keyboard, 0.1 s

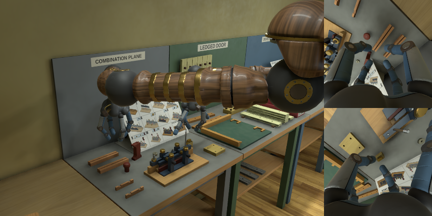R 165 595 1386, 0 100 0, -76 0 65, 23, tips 0 -22 179, 146 0 158, 0 21 178, -144 0 159. L -202 560 1208, 0 100 0, -85 0 -53, 56, tips 0 38 179, 38 0 179, 0 -38 179, -38 0 179. Base. Camera 728, 0 33 94, 100 -1 0

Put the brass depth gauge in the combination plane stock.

R> f4 w3 L> x1
